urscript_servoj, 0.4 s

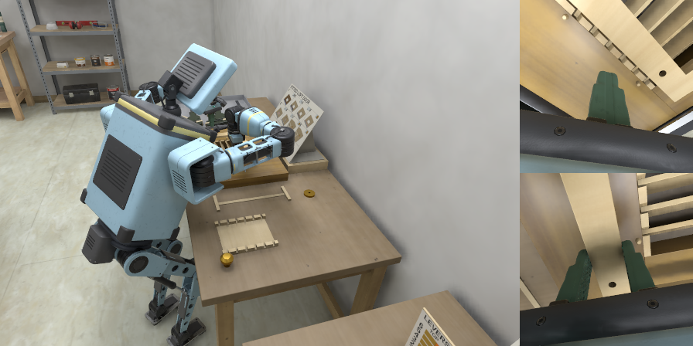R joints 125 19 -89 108 95 -91 -61, 430 -30 911, -1 -1 -100, 50 87 -1, 35. L joints 124 48 -83 100 94 -99 -37, 524 256 946, 0 -1 -100, -100 0 0, 0. Torso joints 354. Base. Camera -518 -1055 1712, 62 56 -54, 69 -72 4
servoj([2.1888, 0.3397, -1.5565, 1.8908, 1.6634, -1.5955, -1.0693]) # right
rq_move(173) # right
servoj([2.1681, 0.8410, -1.4467, 1.7540, 1.6433, -1.7229, -0.6506]) # left
rq_move(255) # left
set_torso([0.354])
set_base([0.000, 0.000, 0.0000])

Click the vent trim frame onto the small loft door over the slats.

servoj([2.1826, 0.3337, -1.5554, 1.8869, 1.6508, -1.5824, -1.0675]) # right
rq_move(196) # right
servoj([2.1579, 0.8432, -1.4490, 1.7560, 1.6355, -1.7143, -0.6520]) # left
set_base([0.000, 0.000, 0.0001])
